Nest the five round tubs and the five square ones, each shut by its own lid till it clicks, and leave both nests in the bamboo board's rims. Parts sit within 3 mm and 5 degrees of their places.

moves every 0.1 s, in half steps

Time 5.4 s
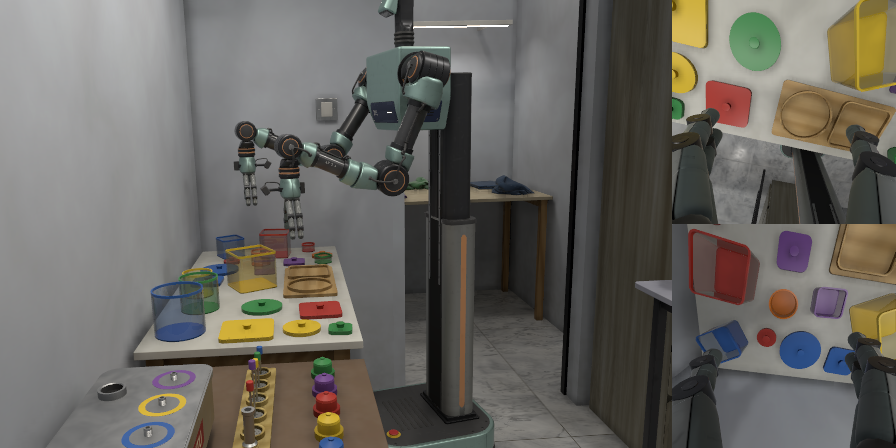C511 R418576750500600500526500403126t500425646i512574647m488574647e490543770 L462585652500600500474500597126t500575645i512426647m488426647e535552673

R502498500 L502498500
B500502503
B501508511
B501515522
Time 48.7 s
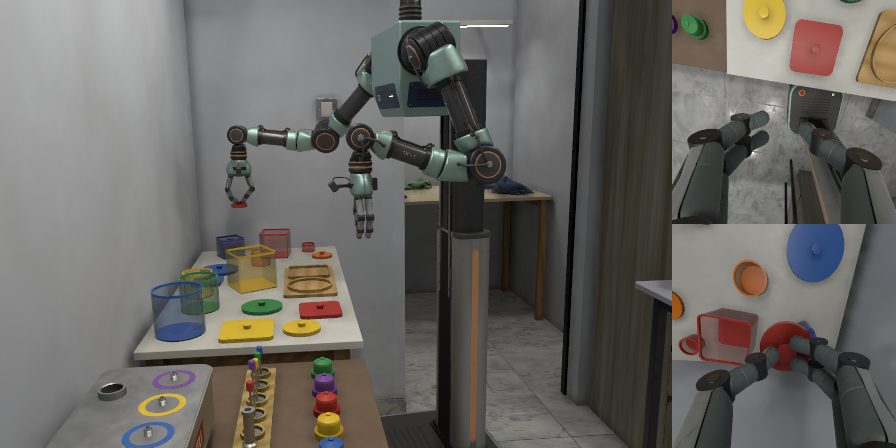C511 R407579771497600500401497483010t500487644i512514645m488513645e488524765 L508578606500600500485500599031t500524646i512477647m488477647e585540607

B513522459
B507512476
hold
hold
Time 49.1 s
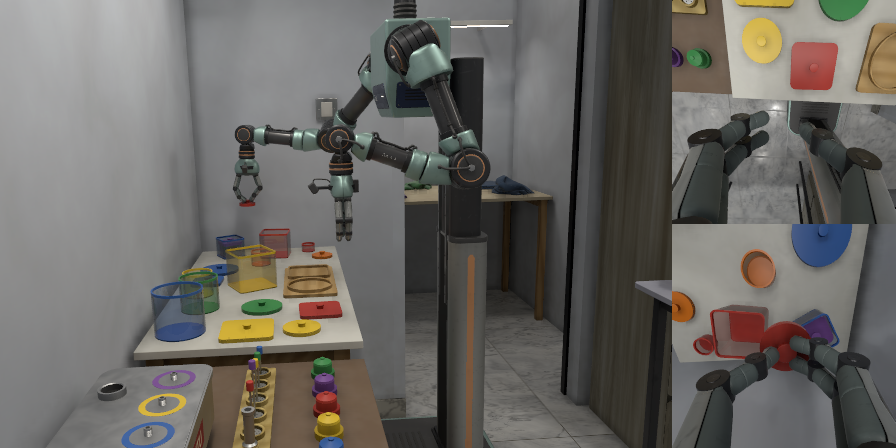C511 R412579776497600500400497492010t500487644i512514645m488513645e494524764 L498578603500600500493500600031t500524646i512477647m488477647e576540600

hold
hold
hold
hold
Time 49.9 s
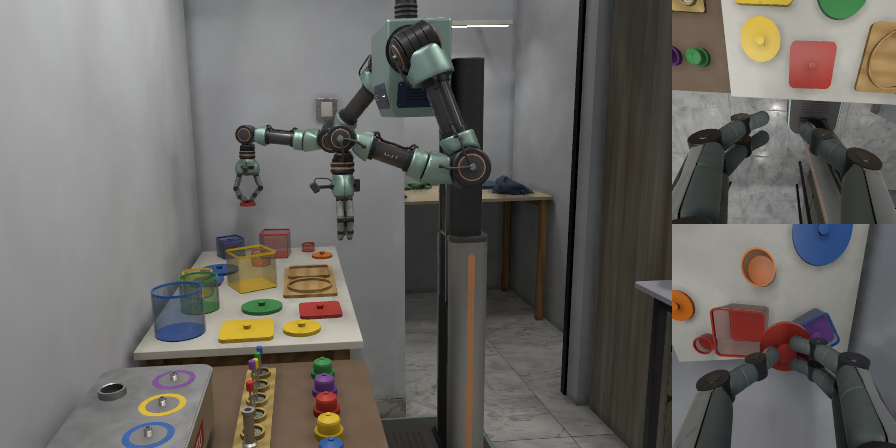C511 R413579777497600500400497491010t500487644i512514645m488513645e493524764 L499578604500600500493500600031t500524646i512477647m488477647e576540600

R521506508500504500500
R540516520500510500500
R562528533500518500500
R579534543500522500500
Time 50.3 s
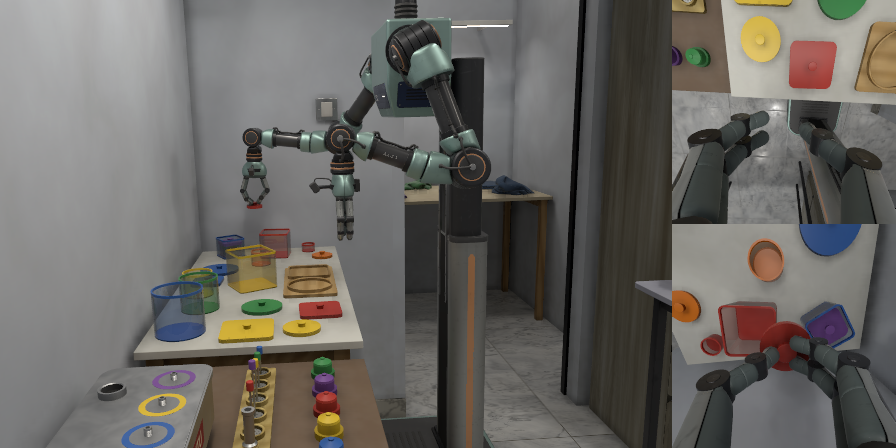C511 R420583782497600500400497499010t500487644i512514645m488513645e501526769 L499578604500600500493500600031t500524646i512477647m488477647e576540600

R586536547500522500500
R588538548500524500500
R586538545500524500500
R586540545500522500500
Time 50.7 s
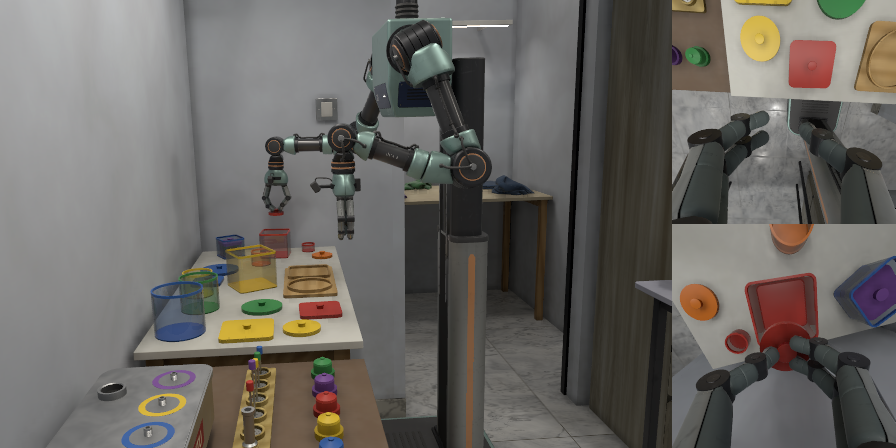C511 R439592792497600501401497517010t500487644i512514645m488513645e520526782 L500578605500600500493500600031t500524646i512477647m488477647e576540600

R586546545500522500500
R579550541498524500500
R568560535500524500500
R555570528500522500500
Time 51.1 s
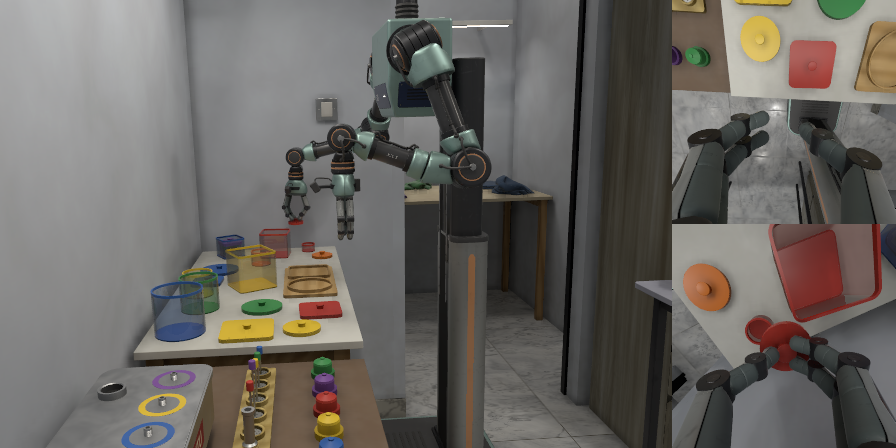C511 R456604801497600501406497534010t500487644i512514645m488513645e533522789 L499578605500600500493500600031t500524646i512477647m488477647e576540600

R536560516500516500500
R521542508500510502500
R508520503
R504506502502502500500
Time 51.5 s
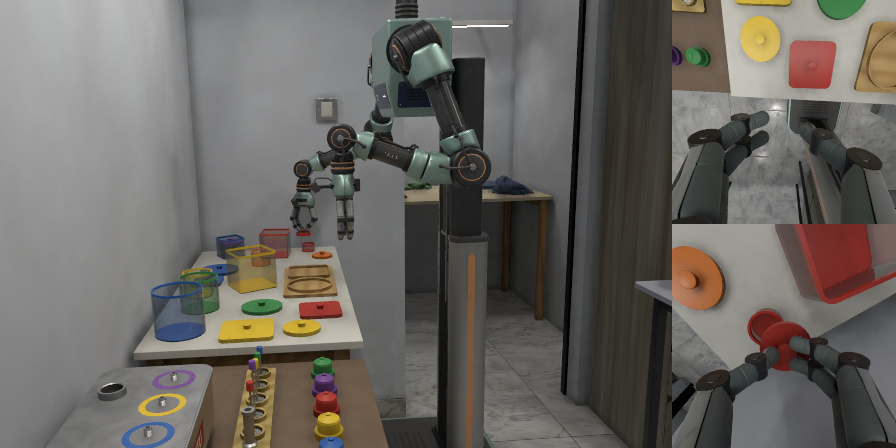C511 R462614804497600501409496542010t500487644i512514645m488513645e535524786 L499578604500600500493500600031t500524646i512477647m488477647e576540600

hold
hold
hold
R502498498
R507500491
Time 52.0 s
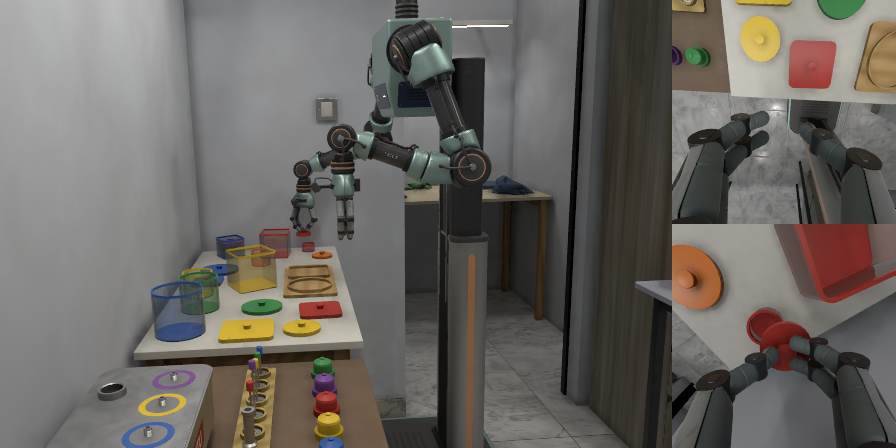C511 R461615804497600502409496542010t500487644i512514645m488513645e534525786 L499578604500600500493500600031t500524646i512477647m488477647e576540600

R518506478498500498500
R523516473
R522526477
R514526484
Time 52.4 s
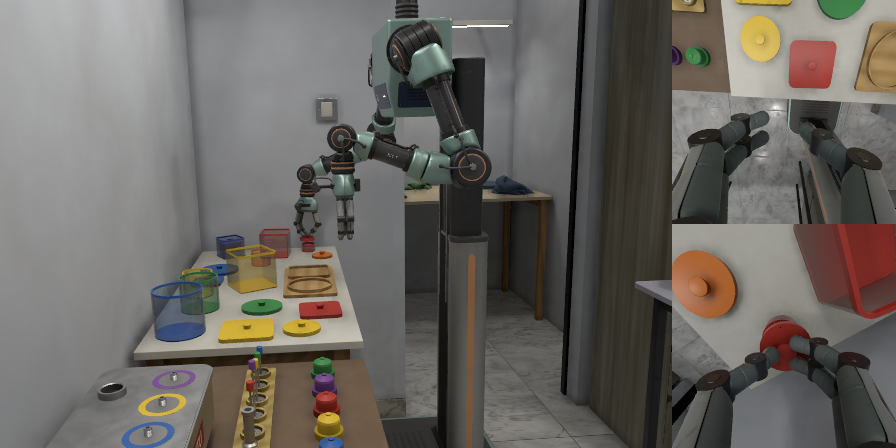C511 R466619799498600501409498542010t500487644i512514645m488513645e537526784 L499578604500600500493500600031t500524646i512477647m488477647e576540600

R507520491
R502516496
R502514500
R502510500
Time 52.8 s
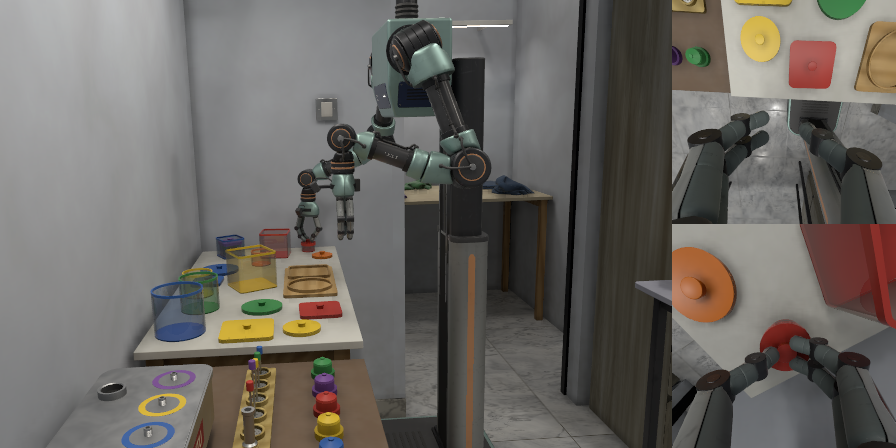C511 R466623799498600501409498542010t500487644i512514645m488513645e536529782 L499578604500600500493500600031t500524646i512477647m488477647e576540600

hold
R502500498
hold
hold
R502508500
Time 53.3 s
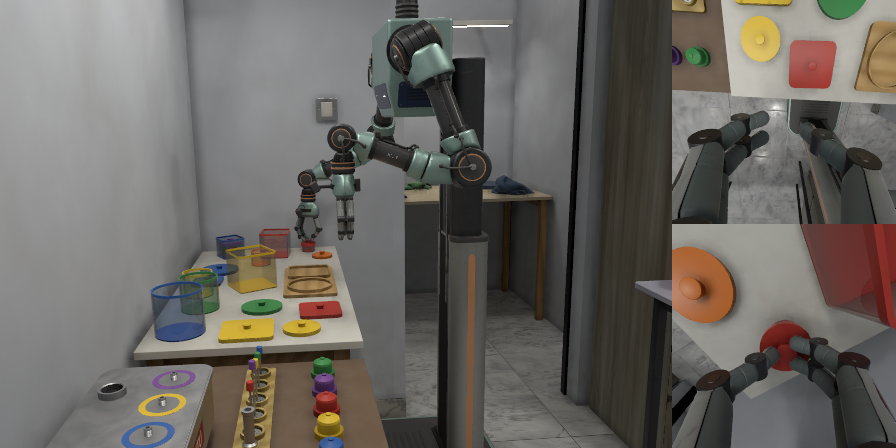C511 R466623798498600501409498542010t500487643i512514645m488513645e536529781 L500578604500600500493500600031t500524646i512477647m488477647e576540600

R502516500
R502522500
R502526498t500526485i500478490
R502528500
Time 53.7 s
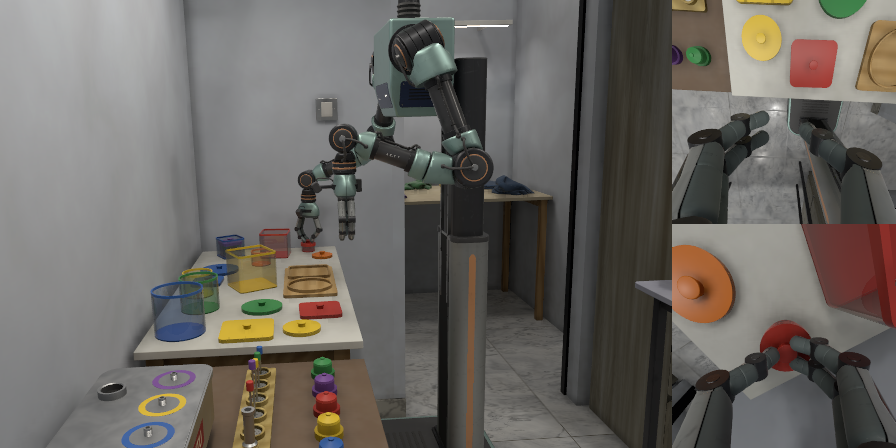C511 R466624798497600502409497542010t500487643i512514645m488513645e535529780 L500578604500600500493500600031t500524646i512477647m488477647e576540600

hold
hold
R502514500
R502500500
R502484498
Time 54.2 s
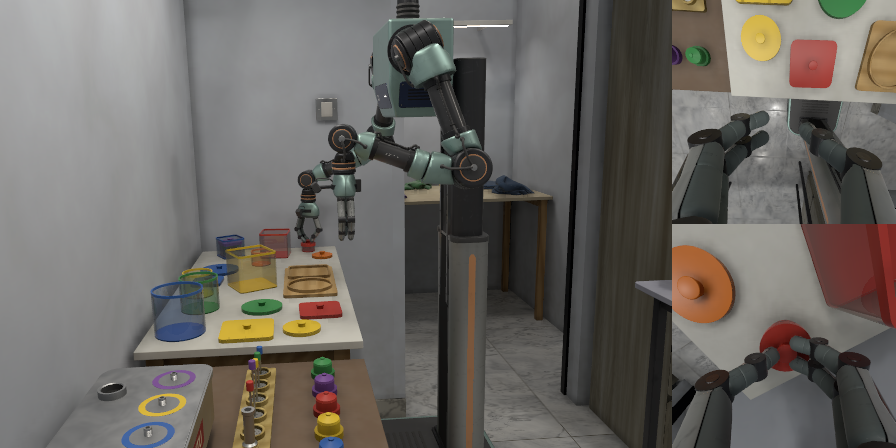C511 R466624799497600501409497542010t500487643i512514645m488513645e536529781 L500578604500600500493500600031t500524646i512477647m488477647e576540600

R500466496
R493442491
R490424481
R483412472
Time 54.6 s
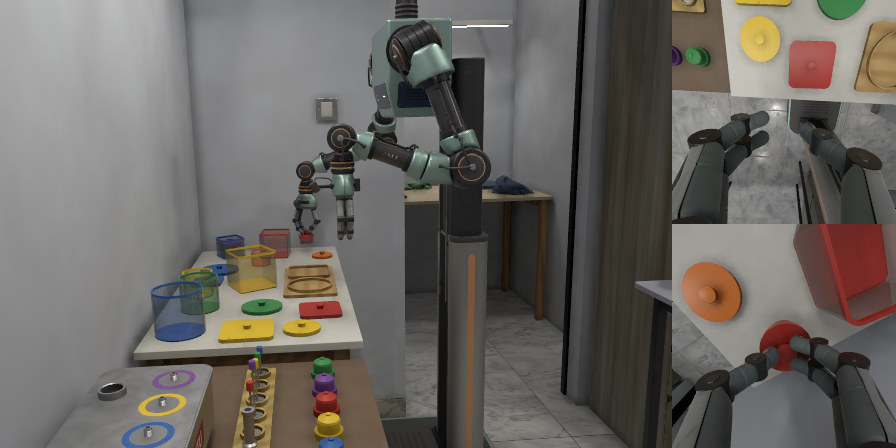C511 R464613797497600501409497542009t500487643i512514645m488513645e539524787 L499578604500600500493500600031t500524646i512477647m488477647e576540600

R474412465
R461428454
R449442441
R440464428
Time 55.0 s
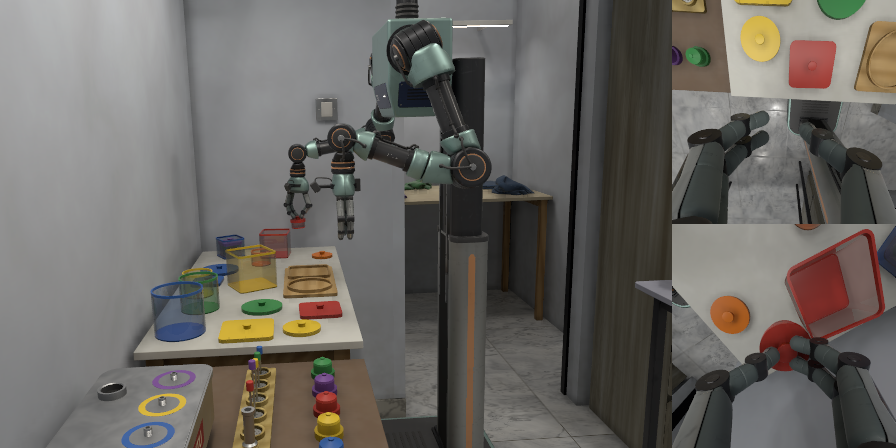C511 R456597787498600501409497542009t500487643i512514645m488513645e535523788 L499578605500600500493500600031t500524646i512477647m488477647e576540600

R437484423500500502500
R435494419
R437500423
R437508421
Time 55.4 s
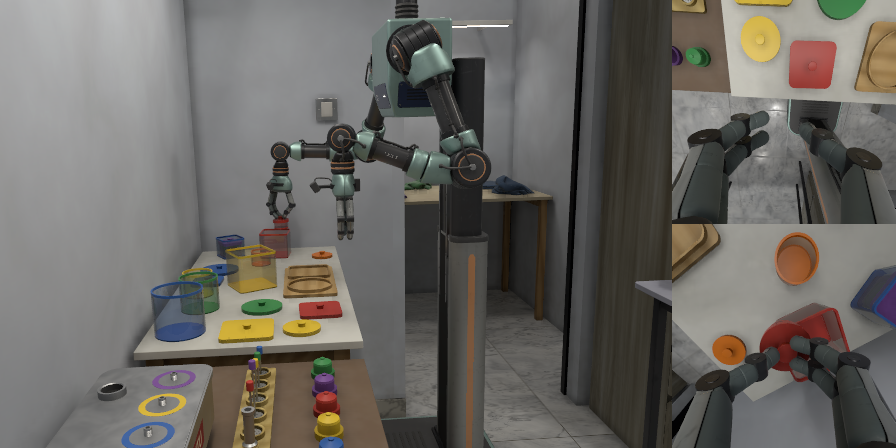C511 R441595770497600501409497542009t500487643i512514645m488513645e522535770 L499578604500600500493500600031t500524646i512477647m488477647e576540600

R439518426502500500500
R442530430
R449538437
R467534455
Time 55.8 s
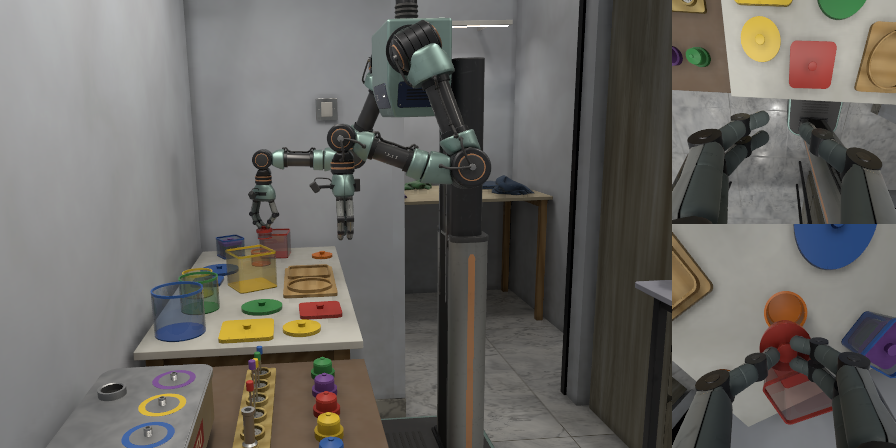C511 R428602755498600502409497542009t500487643i512514645m488513645e509538752 L499578604500600500493500600031t500524646i512477647m488477647e576540600

R479526472
R493514489
R500502496500500502500
hold
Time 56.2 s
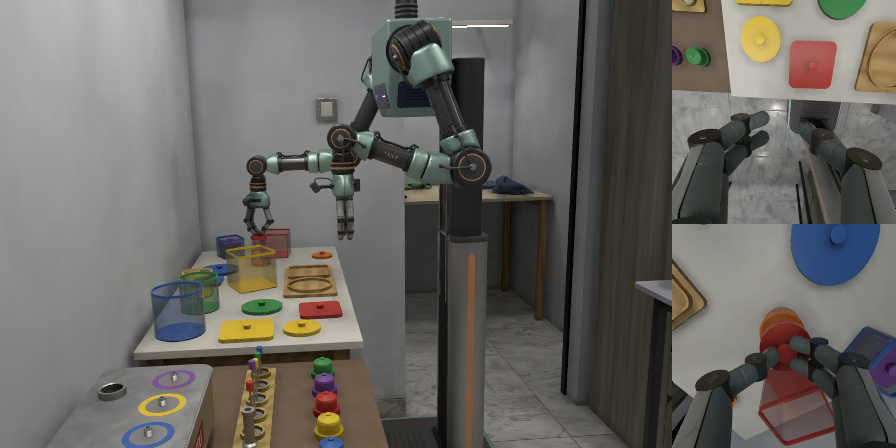C511 R425605751497600502409497542009t500487643i512514645m488513645e506538748 L499578604500600500493500600031t500524646i512477647m488477647e576540600

hold
R506516501500500502500
R508534501
R508544499500500502500
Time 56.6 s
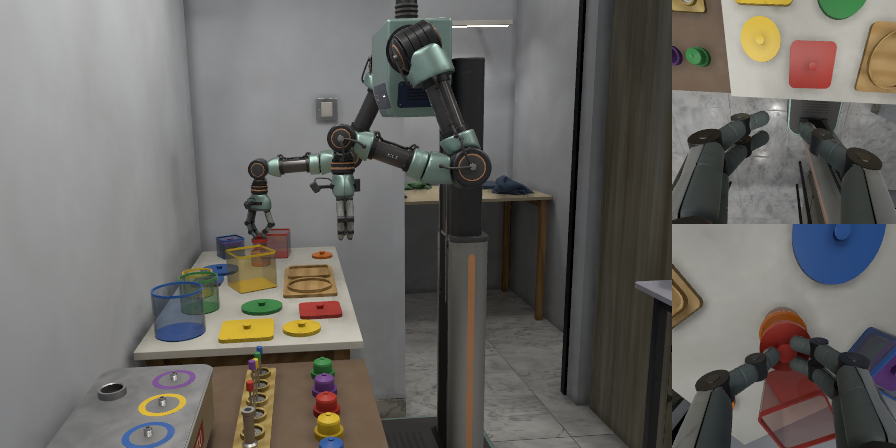C511 R426609751496600502409496542009t500487643i512514645m488513645e506538747 L499578604500600500493500600031t500524646i512477647m488477647e576540600

R504544500
R504534500500500502500
R502524498
R504522498500500502500
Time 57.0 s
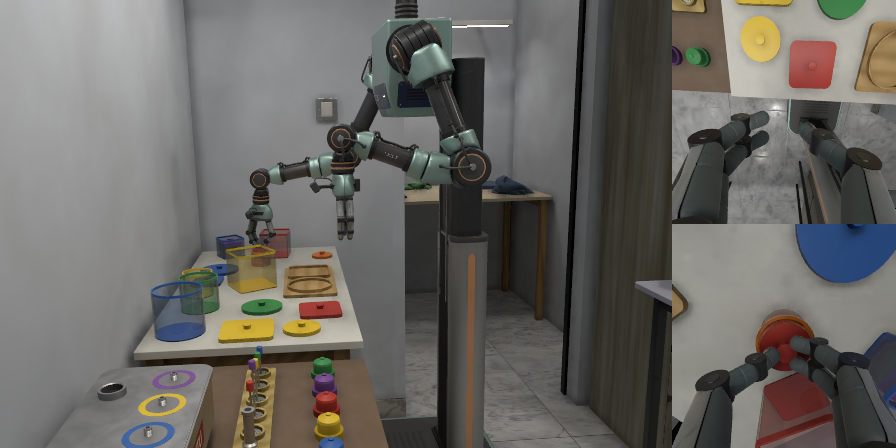C511 R426618751495600502410495542009t500487643i512514645m488513645e505538746 L499578604500600500493500600031t500524646i512477647m488477647e576540600

R502520500
R502520500
R502516500500500502500t500525486i500477489
R502508500
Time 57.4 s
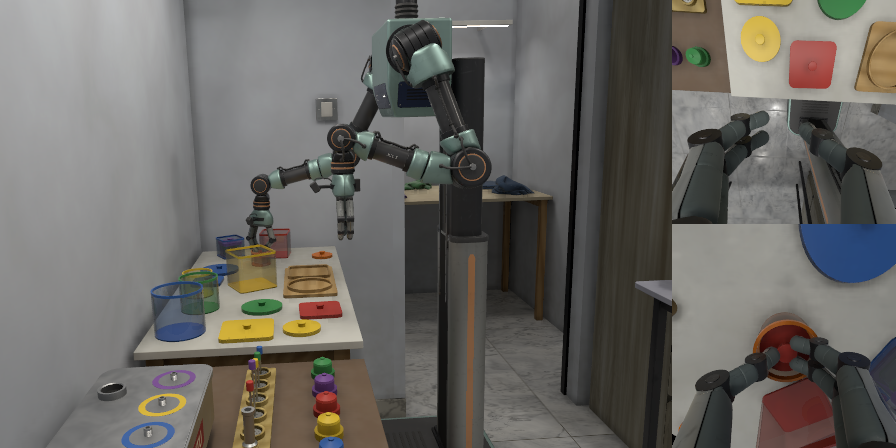C511 R426622751494600502410494542009t500487643i512514645m488513645e504538745 L499578604500600500493500600031t500524646i512477647m488477647e576540600

hold
hold
Rt500513494i500488495m500489496
R502496502t500499500i500499500m500499500
Rt500499500i500501500m500501500
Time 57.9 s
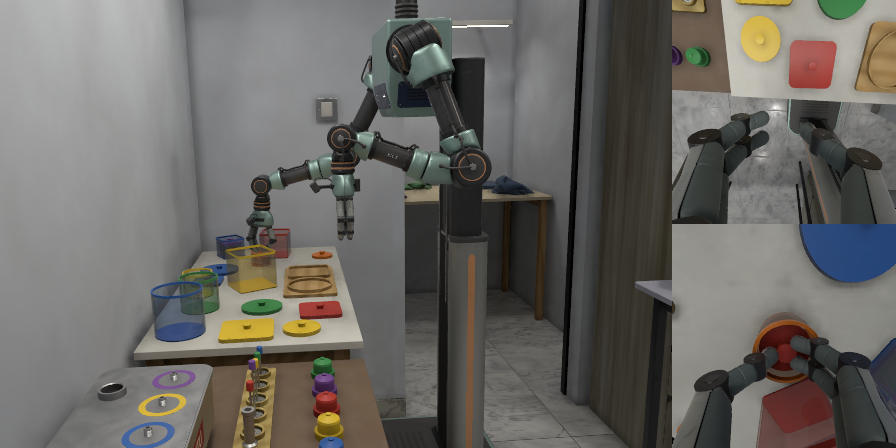C511 R426622751494600502410493542013t500485643i512515646m488514646e505538745 L499578604500600500493500600031t500524646i512477647m488477647e576540600

R500496500t500498500i500503500m500502500
hold
R502496500
R502494500
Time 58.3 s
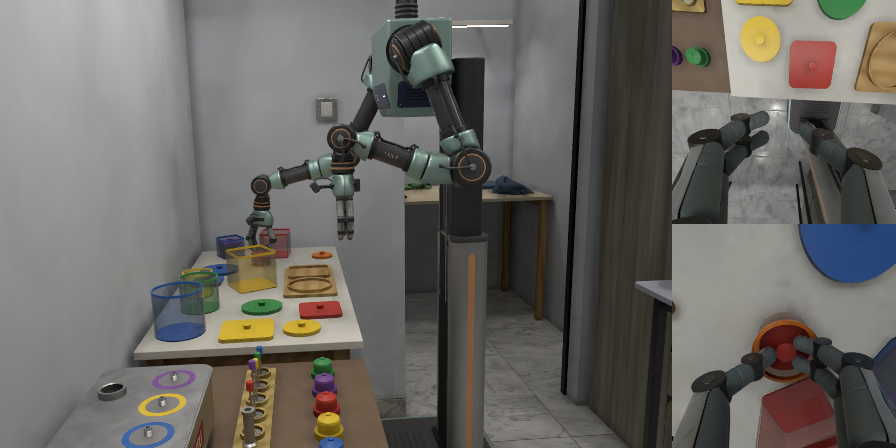C511 R426622751494600502410493542016t500484643i512518646m488516646e505538745 L499578604500600500493500600031t500524646i512477647m488477647e576540600

R502490500
R502476500
R502460502t500499500i500501500m500503500
R502454502t500497502i500502501m500504501
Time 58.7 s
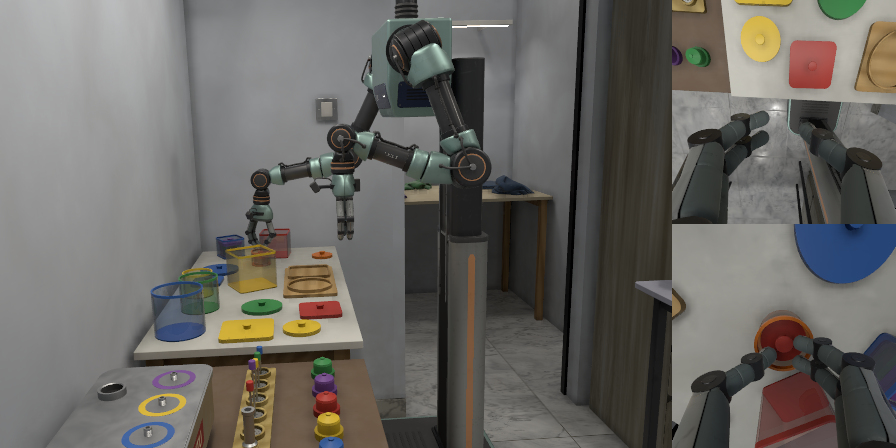C511 R426616751494600502410493542017t500483643i512518646m488517646e506538746 L499578604500600500493500600031t500524646i512477647m488477647e576540600

R504458500t500496502m500504501
R502474498i500502501
Rt500498500
R502498500t500498500m500501500
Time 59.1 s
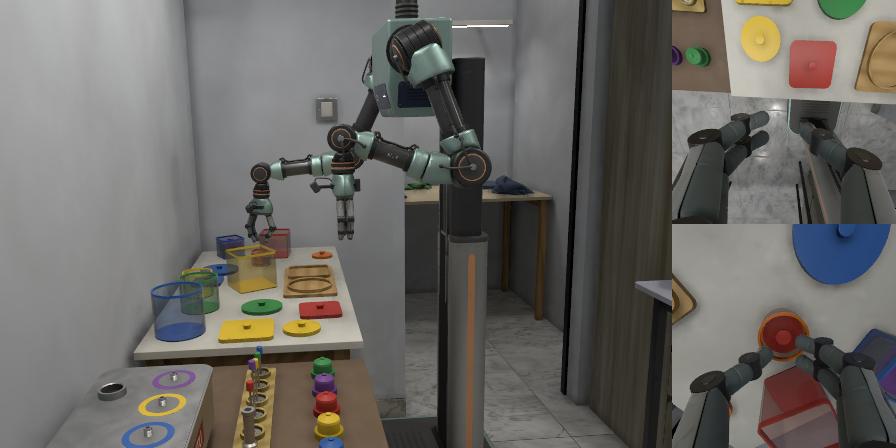C511 R426612751494600502410493542023t500480645i512520647m488520646e508539747 L499578604500600500493500600031t500524646i512477647m488477647e576540600

R502498500
R504496502t500496500i500504500m500504500
R521488510
R544480517500500498500
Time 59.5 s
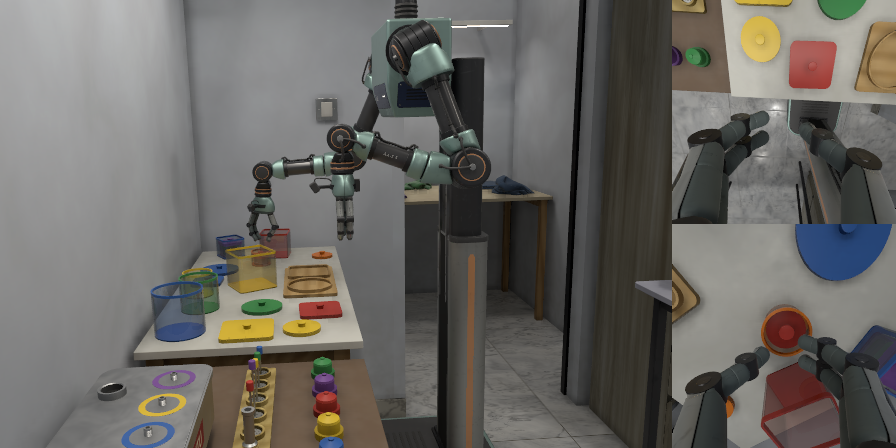C511 R429610753494600502410494542030t500476645i512523647m488523647e510539748 L499578604500600500493500600031t500524646i512477647m488477647e576540600

R568470529i500501500
R586464535498500498500
R595470540498500496500
R597484541
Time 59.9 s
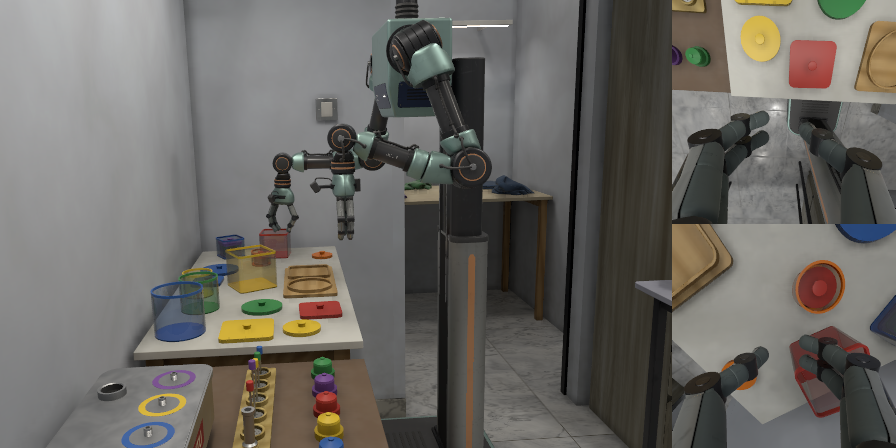C511 R448604760496600502410495542031t500475645i512524647m488524647e527540760 L500578604500600500493500600031t500524646i512477647m488477647e576540600

R597506539498500496500
R593526538498500496500
R593540538500500496500
R584548535500500496500
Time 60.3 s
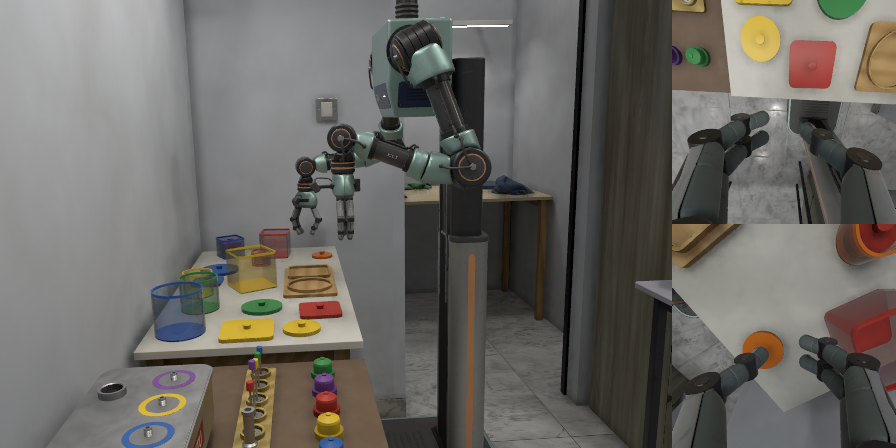C511 R468611769498600501409498542031t500475645i512524647m488524647e544534774 L499578604500600500493500600031t500524646i512477647m488477647e576540600

R578558531
R563562525498500498500
R540564516
R515556504
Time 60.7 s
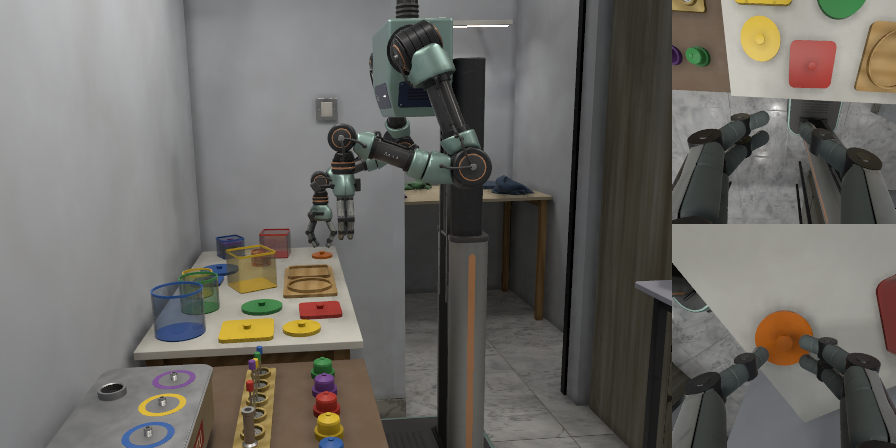C511 R479624773500600499409500542031t500475645i512524647m488524647e552532775 L500578604500600500493500600031t500524646i512477647m488477647e576540600

R502542500
R502526498
R502512498
R502502500
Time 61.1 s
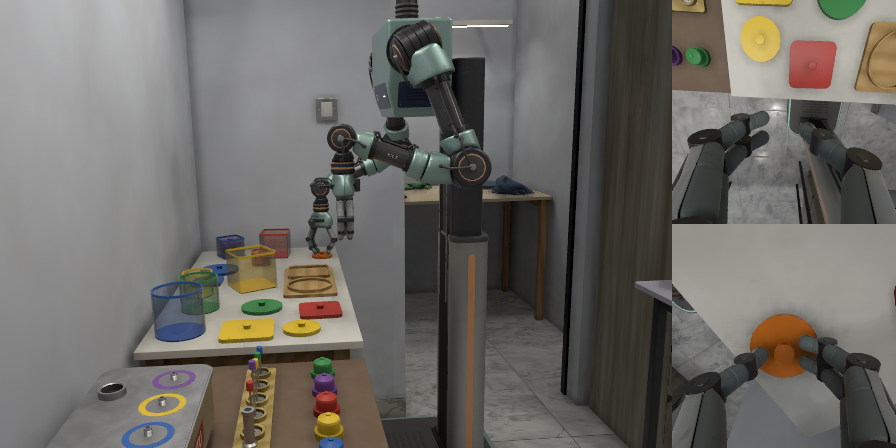C511 R479629773499600500409500542031t500475645i512523646m488523646e551535771 L499578604500600500493500600031t500524646i512477647m488477647e576540600

hold
hold
R502504500t500503500i500496500m500497500
Rt500511500i500488500m500489500
R502506500
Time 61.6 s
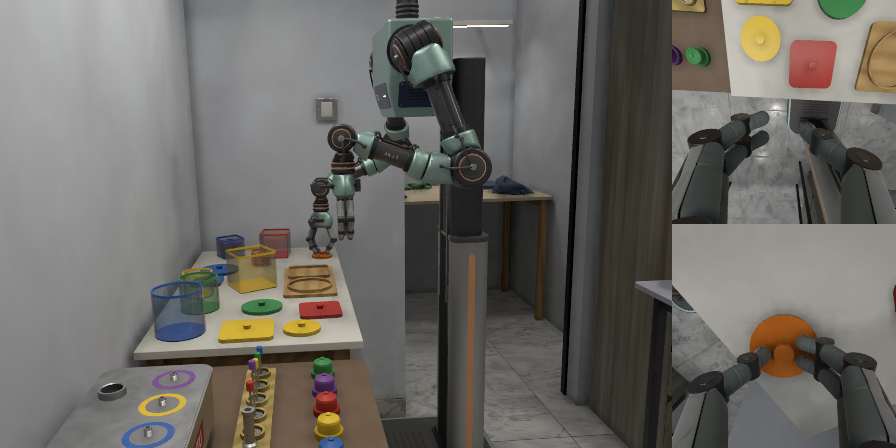C511 R479629773499600500409499542021t500480645i512519647m488518647e550535771 L500578604500600500493500600031t500524646i512477647m488477647e576540600

Rt500506500i500496500m500496500
R504508500t500510496i500492497m500493497
Rt500521490i500485493m500485493
R500508502t500528484i500479489m500478489
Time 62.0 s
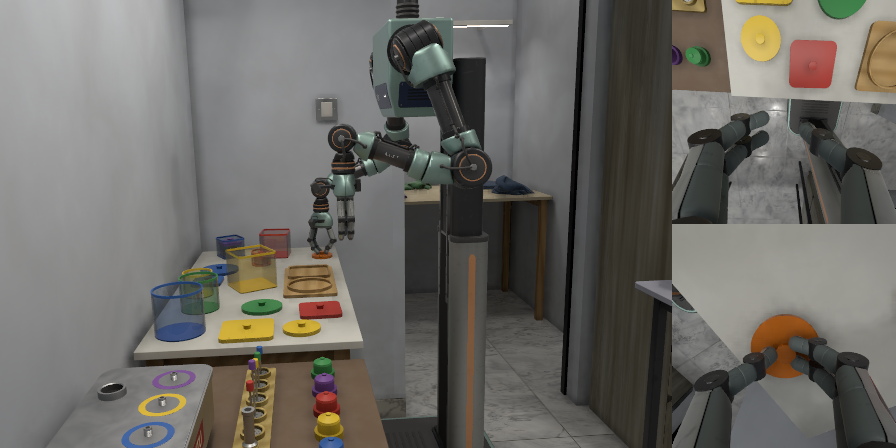C511 R479629773500600500409500542011t500485644i512513645m488514645e550535771 L500578604500600500493500600031t500524646i512477647m488477647e576540600

Rt500526485i500481491
Rt500526485i500480491m500478490
Rt500526486
hold
R504502500
R502498500
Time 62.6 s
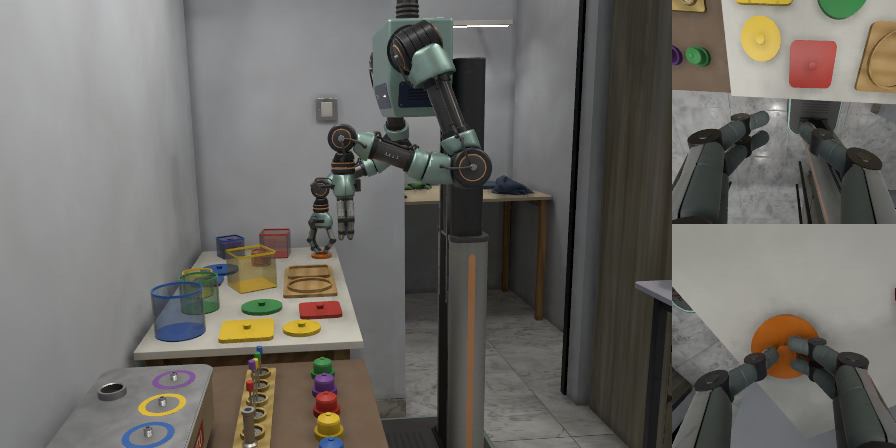C511 R479630773499600500409499542010t500486643i512512645m488514645e550535771 L500578604500600500493500600031t500524646i512477647m488477647e576540600

R500482498
R496462496
R477440491
R458426483502500500500
